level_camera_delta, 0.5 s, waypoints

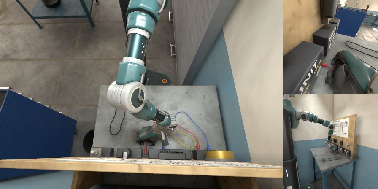R -22 887 49, -3 88 -47, -100 0 6, 11, tips 18 28 106, 17 66 108, 6 44 74, -10 40 66, -21 39 59. Base. Camera 1705, -5 93 37, 100 5 0

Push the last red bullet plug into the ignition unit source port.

R501502500500500500492t500505500i501493500m500500500r500500500l500500500 B500500500
